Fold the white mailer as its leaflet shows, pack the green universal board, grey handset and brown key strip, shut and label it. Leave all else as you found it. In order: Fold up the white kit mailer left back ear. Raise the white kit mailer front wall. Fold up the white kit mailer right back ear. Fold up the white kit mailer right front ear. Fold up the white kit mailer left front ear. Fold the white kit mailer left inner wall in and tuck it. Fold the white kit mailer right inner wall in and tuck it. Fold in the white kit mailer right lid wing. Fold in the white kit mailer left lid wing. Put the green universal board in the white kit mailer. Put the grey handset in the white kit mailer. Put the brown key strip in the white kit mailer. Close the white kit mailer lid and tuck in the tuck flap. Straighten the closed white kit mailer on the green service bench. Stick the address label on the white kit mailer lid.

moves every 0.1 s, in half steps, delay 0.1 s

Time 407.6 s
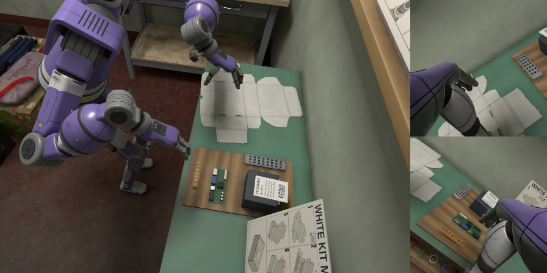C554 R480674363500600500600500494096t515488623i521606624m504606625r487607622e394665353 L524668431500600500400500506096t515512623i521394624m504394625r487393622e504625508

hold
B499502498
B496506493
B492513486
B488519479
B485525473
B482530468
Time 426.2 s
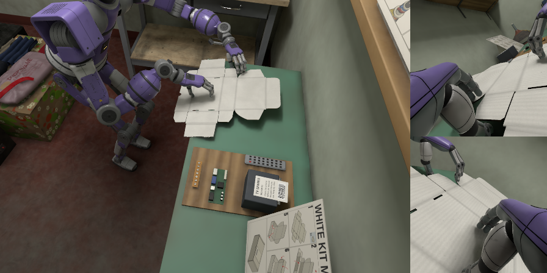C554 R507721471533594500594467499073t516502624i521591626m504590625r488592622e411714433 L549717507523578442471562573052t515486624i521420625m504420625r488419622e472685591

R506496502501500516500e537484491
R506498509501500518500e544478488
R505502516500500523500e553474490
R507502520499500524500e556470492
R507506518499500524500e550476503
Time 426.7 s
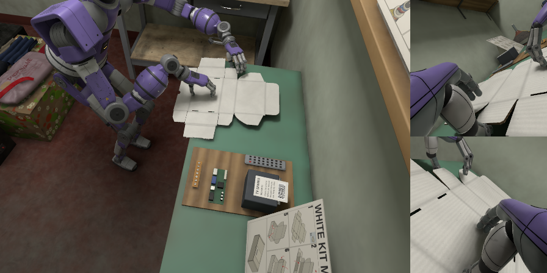C554 R508721473518598500598482499072t514503624i521591626m504590625r488592622e421709431 L549715506523578442471562573052t515487624i521420625m504420625r488419622e472684591

R507504518500500523500e544482515
R507506518500500523500t501500500
R506506515501500518500
R504510511500500513500 L500498500t500499500
R501514506m500501500 L498496496500506500500
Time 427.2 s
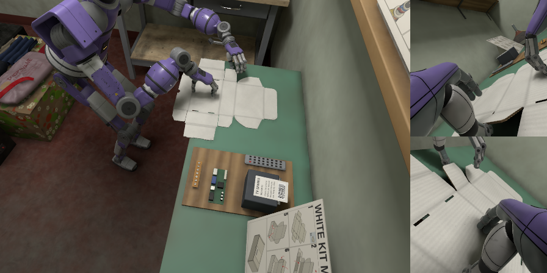C554 R509722477498600500600502498072t515503624i521591626m504590625r488592622e432704434 L549716506523578442471562573053t515487624i521420625m504420625r488419622e472684591

R500518500 L497492490500512500500
L497484478503518500500t501498500
Rm500502501 L497478465504522501500
L494478458506526502500
Ri501501500m500503501 L492484454508528503500
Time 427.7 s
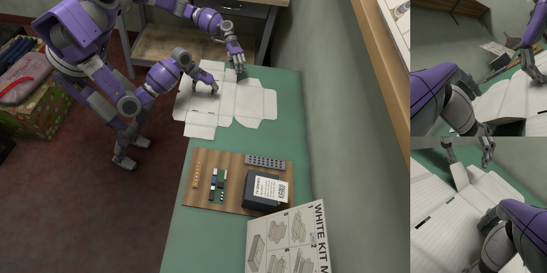C554 R510723478497600500600503498071t515503624i521590625m504589625r488592622e433705435 L548712502516579441480561577053t515488624i521420625m504420625r488419622e476684588

L493490457509526502500
Rm500504501 L493496460510526500500
Ri501502500 L493502460510526500500t501498500
Rm500505501 L491506458512526501500
L491516453512524501500
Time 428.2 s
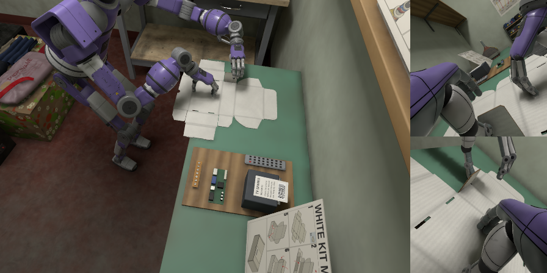C554 R510723478498600500600502498071t515503624i521590625m504589625r488592622e433705435 L545710491502584445499555584052t515487624i521420625m504420625r488419622e486682577

L492526451514522501500e530488445
Ri501502500m501506502 L494532455516516499500t501497500
L497532468514508498500
L499524482508502499500
Ri501502500m500507502 Lt500499500
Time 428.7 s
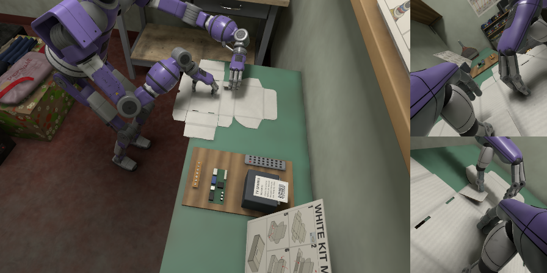C554 R510723478498600500600502498071t515503624i521590625m504589625r488592622e433705435 L542716480493590457513544589051t516485624i521420625m504420625r488419622e492680564

hold
Lt500501500
Ri499500500m500508502
Ri499499500
Lt499502500
Ri500499500m501509502 L503502500
Ri500499500 Lt499502500
L503502500t499502500
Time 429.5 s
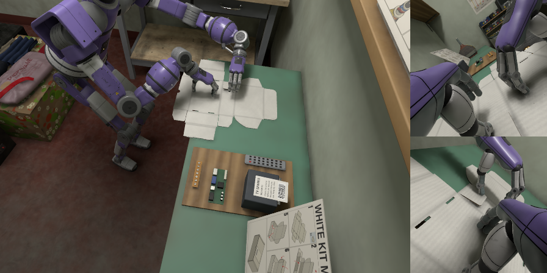C554 R510723478498600500600502498072t515503624i521591625m504589625r488592622e433705435 L542717480494590458513543589051t516485624i521420625m504420625r488419622e492680563

R500518500m500510502 Lt499502500
Lt499502500
L502500501503500502500t500496500i500505500m500505500r500505500
Rm501511501 L501496508509500504500t500495500
L499492514514500508500i500505500m500505500r500505500
Rm501512501 L498486519519500512500t500496500i500505500m500505500r500505500
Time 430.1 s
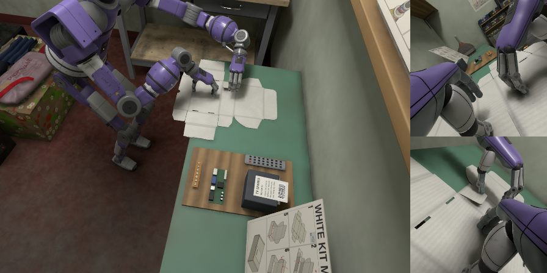C554 R510723478498600500600502498071t515503624i521591625m504589625r488592622e433705435 L542717481492592461513539591044t515483624i521424625m504424625r488423622e493679563

L499484522522500514500t500496500i500505500m500505500r500505500
L499484522524502515500t500496500i500505500m500505500r500505500
Rm501512501 L499490524522502514500t500496500i500505500m500505500r500505500
Rm501513501 L502496524522504511500t500496500i500505500m500505500r500505500
L505500526520504510500t500496500i500505500m500505500r500505500
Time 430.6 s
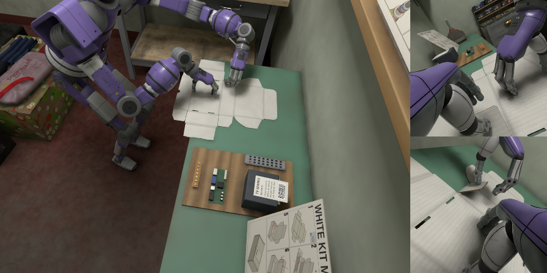C554 R510723478498600500600502498072t515503624i521591625m504589625r488592622e433705435 L541713487481596480510523597031t515477624i521432625m504431625r488431622e496673563

L505502526520504510500t500496500i500505500m500505500r500505500
Rm501514501 L505502529518504509500t500496500i500505500m500505500r500505500
L505502529518504509500t500495500i500505500m500505500r500505500
L505504526518504509500t500495500i500506500m500505500r500505500
Ri499499500 L506502522517504508500t500495500i500506500m500505500r500505500
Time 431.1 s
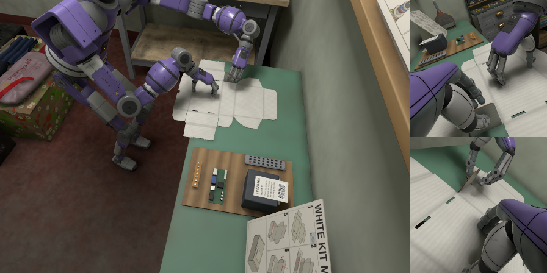C554 R510723478498600500600502498072t515503624i521591625m504590625r488592622e433705435 L541713495472596497512507599017t515471624i521439626m504439625r488439622e499668559

Rm501515501 L506502515511504506500t500495500i500506500m500505500r500505500
L504502508506502502500t500495500i500506500m500505500r500506500
Lt500495500i500506500m500505500r500506500
Ri500499500 Lt500495500m500505500
L503502500t500495500
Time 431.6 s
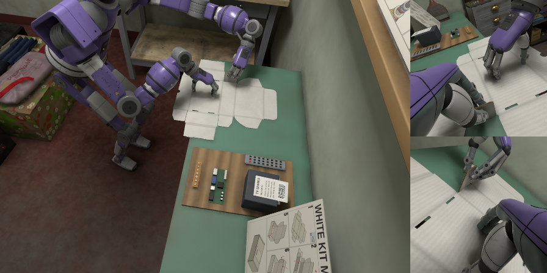C554 R510723478498600500600502498072t515503624i520591625m504590625r488592622e433705435 L541714498470595504514500599002t515464625i521448626m504447626r488447622e500666557

Rm501515502 Lt501488496i499508497m500503498r500505500
Lt503474488i498516493m500506496
Ri501500500 L500502500500500497500t505462479i498523488m501510493r501507497
R500518500m500515501 L496500499497500490500t505463479r502509496
L489496502497500480500t505463480m500510495
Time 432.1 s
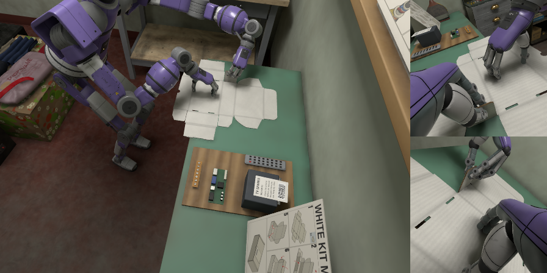C554 R510723478498600500600502498072t515503624i521590625m504590626r488592622e433705435 L541714498472596504514500599000t515462624i522450625m505449624r487449623e500666557

L485496504496498472500i497523488r501508496e481500571
L479496504495498466500
L476496505495500464500
L475498503495500464500r503509496
L473500502493498462500
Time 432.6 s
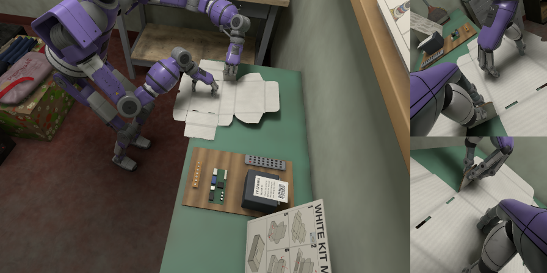C554 R510723478498600500600502498072t515503624i521590625m504591626r488592622e433705435 L537712499499600500514500599000t514462624i521451625m503450625r486450623e495666573

L472502504495498461500
L472504504496500462500
L470506503495500464500
L470508503493500462500
Rm501514500 L469512504493500462500
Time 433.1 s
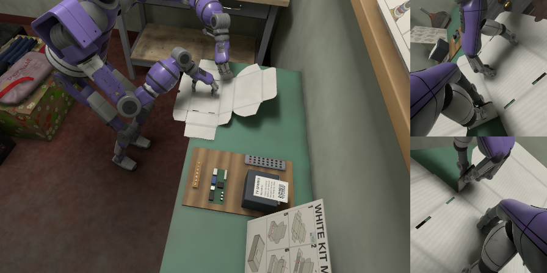C554 R510723478498600500600502498072t515503624i521590625m504591626r488592622e433705435 L532712499533594496514500599000t514462624i521451625m503450625r488450623e487666587

L466516505495500464500
L461524505496500469500
L454534505497500480500
L458538506500500500500
L475532503503500520500t508462479i497522489m502508496r501508496
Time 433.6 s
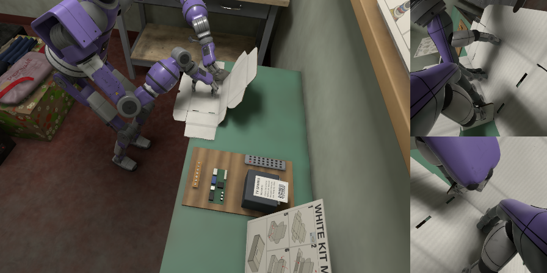C554 R510723478498600500600502498072t515503624i521590625m504592625r488592622e433705435 L524716500557582492514500599000t513462624i521451625m503450624r488450622e479667597

Rm500513501 L490520503505498534500
L498514503505498534500
L498516503504500528500
Rm500512501 L498524503
L498530503
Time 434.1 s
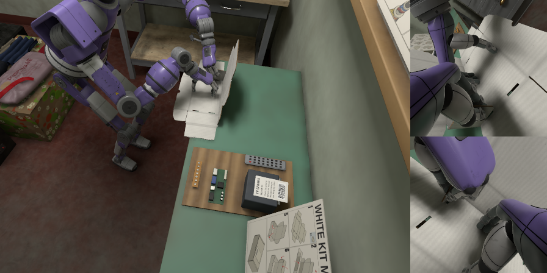C554 R510723478498600500600502498072t515503624i521590625m504592625r488592622e433705435 L521718500540592494515500599000t512462624i521451625m504450624r488451622e481667595

L500534503501498506500e501506496
L503532502t510462479i497523488r501507496e502502497
hold
Rm500510501 Lt507463480m501509495r500505497
hold
hold
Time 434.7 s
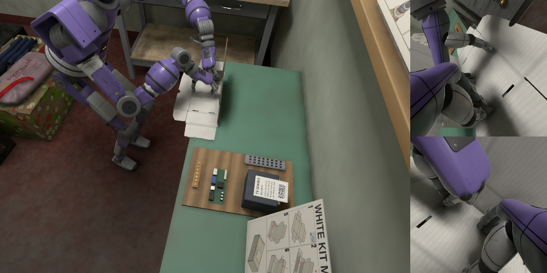C554 R509723478498600500600502498073t515503624i521590625m504593625r488592622e433705435 L521721500539592493514501599000t513462624i521451625m503450624r487451621e481667595

R488508506501502498500t500505500i500495500m500498501r500495500
R474496515500508490500t500511500i500489500m500490501r500490500
R457478527499512482500t500512500i500488500m501489500r500488500
R447462533498516473500t500504500i500495500m500490499r500495500
R441462535497516468500t500503500i500497500m500495499r500496500
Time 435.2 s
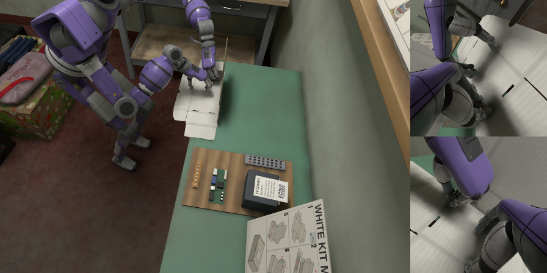C554 R503720482508600499599492492053t515513624i521579625m504585626r488581622e428708436 L521721500539592494514501599000t513462624i521451625m503451624r487451621e481667595

R438468536497516465500t500502500m500495500e459522511
R438492526497510465500i500498500m500499500
R439516514495504464500t501514498i499491499m500496499
R441536508493500462500t500503500i500498500m500499500
R452544507492500464500t499498500i500502500m500498500e425510466
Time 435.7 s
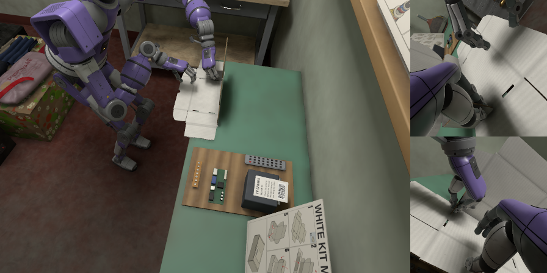C554 R488717488539592494590460484039t516521624i521573625m504579625r488579622e415714436 L521721500539592493514501599000t513462624i521451625m503451624r487451621e481667595

R479554504494502468500e448504476
R507556500495506476500e472502491
R526524495498508486500e500502507
R534480495499510494500e521502519
R531450496e531500519
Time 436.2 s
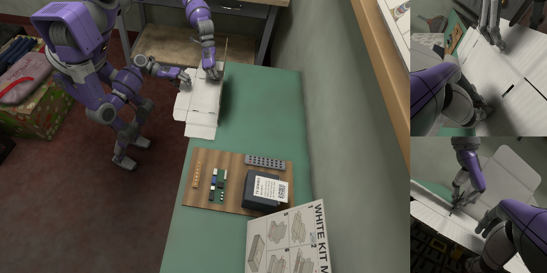C554 R487725488558581488579441482046t515516624i521578625m504578625r488579622e403715432 L521721500539592494514501599000t513462624i521451625m503451624r487451621e481667595

R525438497e534496515
R535436494t502504500e542492511
R548442493t503507500e549490512
R563458493501500506500t503509500e555486514
R569474492503500510500t504511500e555484514
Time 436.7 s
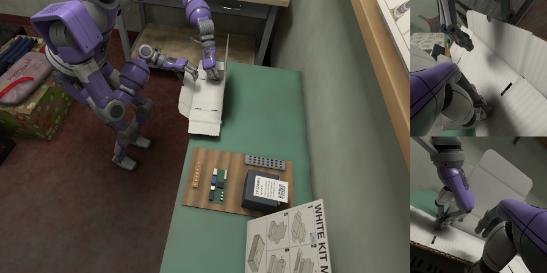C554 R495711487557581486579441481053t513509624i521578625m504578625r488579622e413714436 L521721500539592493514501599000t513462624i521450625m503451623r487452621e481667595

R566488492504500511500t504512500e549484512
R559502492503500512500t505513500
R552512494503500512500t505513499
R544514495503500512500t505512499
R527510498
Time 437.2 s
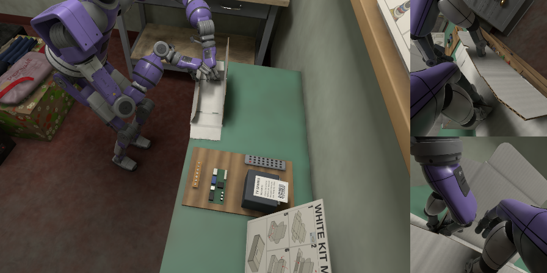C554 R509710485548587488584451479047t514515624i521578625m504578625r488579622e424711439 L521721500539592494514501599000t513462624i521450625m503451624r487451621e481667594

R514504498
hold
hold
R499488492500492503500 L498520506
R492474481501484506500t502506500 L498518506
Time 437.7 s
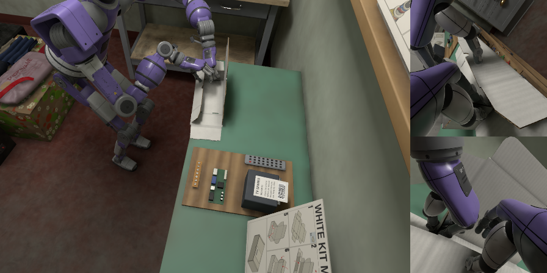C554 R511711485546588489586453479044t516518624i521578625m504578625r488579622e426710440 L521721500539592493514501599000t513462624i521450625m503451624r487451621e481667594

R487460465502478511500
R483458452502476514500t499502500e504474432
R486468426501476516500t498500500e493468414
R489484402499480517500t498498500e477466402
R492496388499484517500t498495500e467464402
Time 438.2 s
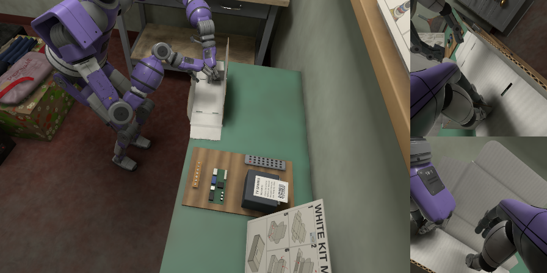C554 R507702472537593498593463496040t517522624i521578625m504578625r488579622e425705426 L521721500539592493514501599000t513462624i521450626m503451624r487451621e481667594

R495498388499486517500t498495500e463458407
R499500389501486518500t499496500
R506502389500490520500
R525510394500498523500
R547518402499506527500t500499500
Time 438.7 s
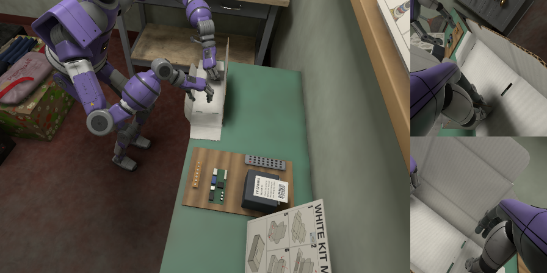C554 R506703443521598501597479507046t515517624i521578625m504578625r488579622e417694403 L521721500539592493514501599000t513462624i521450626m503451624r487451621e481667594

R565526414500514530500
R573532420500518530500
R567542435499516527500
R556550450498512519500
R536560472497508510500
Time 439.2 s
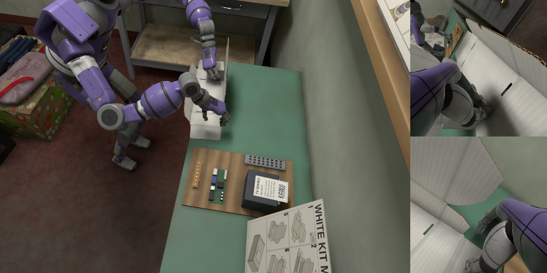C554 R521711422496600502600504495046t515516624i521578625m504578625r488579622e429686403 L521721500539592494514501599000t513462624i521450626m503451624r487451621e481667594

R517562491
R504552501
R499536502
R490524503500502500500
R482514501500506500500
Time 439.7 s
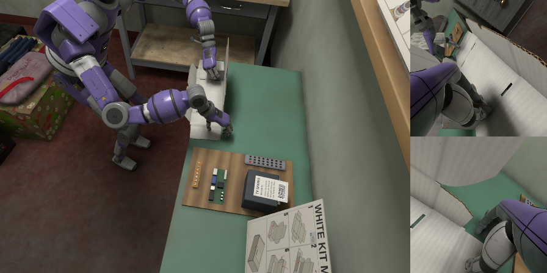C554 R524723420493600501599507492046t515516624i521578625m504578625r488579622e432688406 L521721500539592494514501599000t513462624i521450626m503451624r487451621e481667594

R472508501500508500500
R466508502500510500500
R463506502500510503500
R466506502500508503500i500497500
R479506501e484500491
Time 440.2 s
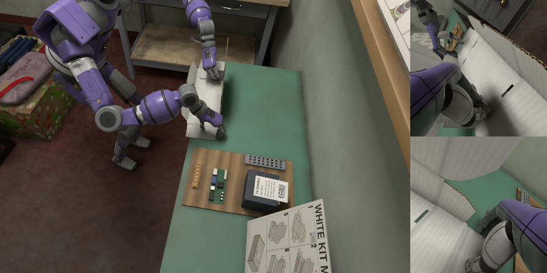C554 R517723421494600501599506485048t515516624i521580625m504579625r488579622e425691405 L521721500539592494514501599000t512462624i521451625m503450624r487450621e481667595

R490506500500502503500i500496500m500498500
hold
Ri499496500m500497500
R500504500t500503500m500499500r500497500
R506488495t500508500i500491500m500501500r500491500
R512472491502498501500t500512500i500488500m500501500r500488500
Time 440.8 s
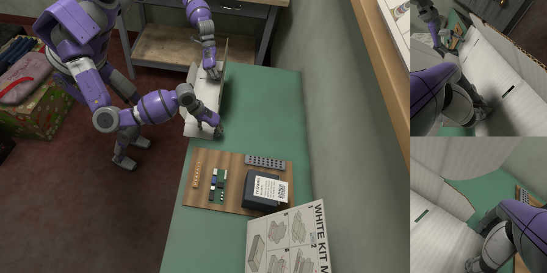C554 R515723421494600502599506484047t515516624i521578625m504578625r488578622e423691403 L521721500539592494514501599000t512462624i521451625m503450624r487450621e481667595

R516470492505488496500t500511500i500488500r500488500
R516484495509480494500t500501500i500499500m500499500r500498500
R516494495512474491500t501508498i500495499m500493500r500499500
R515498496512470491500t500501500i500497500m500498500r500497500
R514500495513470490500t500503500i500495500m500494500
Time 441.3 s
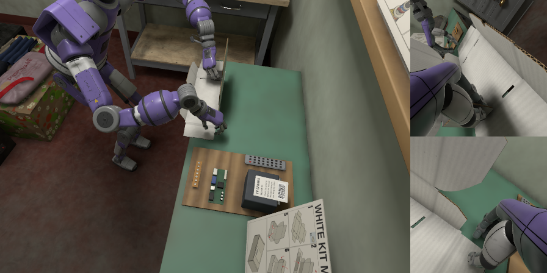C554 R518718419497600507600503497029t515527624i521567625m504577625r488567622e425688402 L521721500539592494514501599000t512462624i521451625m503450624r487450621e481667595

R515500496513472490500t499501501m500491500
R515500496514472491500m500488500
R516500495514472491500t500507498i500495498m500499499
R516500495513472490500t502522492i499487496m500497498
R516500495513470490500t500499500i500501500m500499500
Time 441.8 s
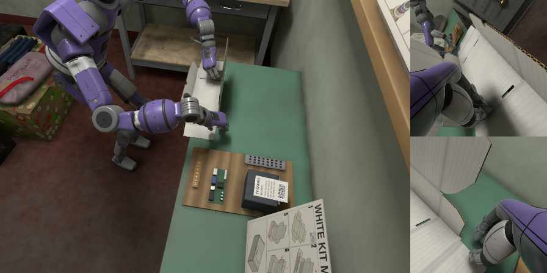C554 R522718419502598518597494522016t515532624i521561625m504566625r488563622e426687401 L521721500539592494514501599000t512462624i521451625m503450624r487450621e481667595

R517500498513470490500t501505499i500498500m500495500
R515500496513472490500t501504499i500498500m500495500
R516500499513472490500t500493502i500504501m500499500 Lr502507497
R515500506512474491500m500499501
R509500534509482492500
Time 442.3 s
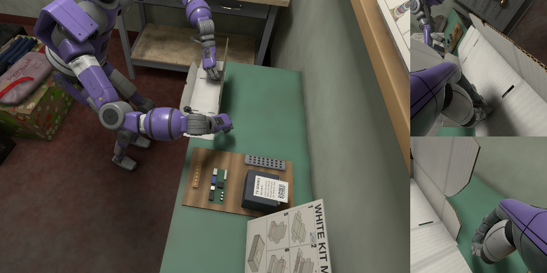C554 R526718418505595530587481545002t516542621i520556624m504562624r488563622e432684404 L521721500539592494514501599000t512462624i521451625m503450624r487450621e481667595

R495502556505492494500
R467506550501500488500
R444506530502502481500
R437504523496502479500
R446502532488502483500e423528482
